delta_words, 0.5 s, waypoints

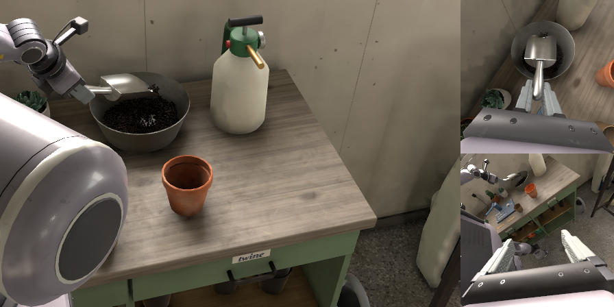R 86 626 333, -19 65 73, 96 28 0, 94. L -244 808 1018, 31 84 45, 62 18 -76, 21. Camera 1783, 4 69 73, 100 -6 0

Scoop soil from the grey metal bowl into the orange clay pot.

R right 0 L right 15 up 15 away 14 tipnear 13 tipleft 13 close 21
